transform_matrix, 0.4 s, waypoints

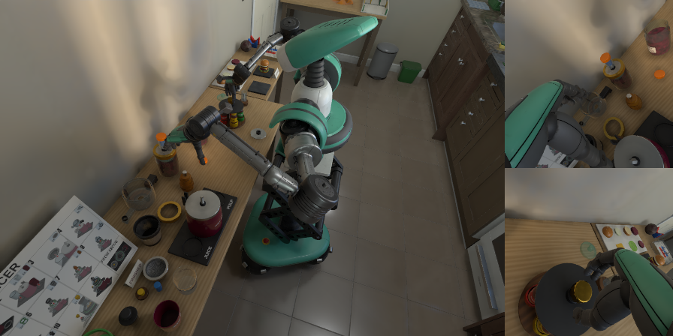R 440 -221 151, -1 0 -100, 67 -75 -1, 52, tips 15 13 124, 24 80 125, 7 81 125, -10 40 65, -22 39 58. L 345 391 355, 0 0 -100, -94 34 0, 96, tips 15 12 123, 21 -106 124, 4 -106 125, -13 -107 122, -28 -104 102. Base. Camera -7 931 996, 17 -64 -75, -95 -31 6
right matrix: 0.746 0.666 -0.009 0.440 0.666 -0.746 0.003 -0.221 -0.005 -0.008 -1.000 0.151; gripper: 0.052; thumb: 0.015 0.013 0.124; index: 0.024 0.080 0.125; middle: 0.007 0.081 0.125; ring: -0.010 0.040 0.065; little: -0.022 0.039 0.058
left matrix: -0.339 -0.941 0.000 0.345 -0.941 0.339 -0.001 0.391 0.001 0.000 -1.000 0.355; gripper: 0.096; thumb: 0.015 0.012 0.123; index: 0.021 -0.106 0.124; middle: 0.004 -0.106 0.125; ring: -0.013 -0.107 0.122; little: -0.028 -0.104 0.102
base: 0.000 0.000 0.000

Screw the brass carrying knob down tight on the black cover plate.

right matrix: 0.746 0.666 -0.010 0.424 0.666 -0.746 0.002 -0.213 -0.006 -0.009 -1.000 0.201; gripper: 0.053; index: 0.024 0.081 0.125; little: -0.022 0.039 0.059
left middle: 0.004 -0.106 0.126
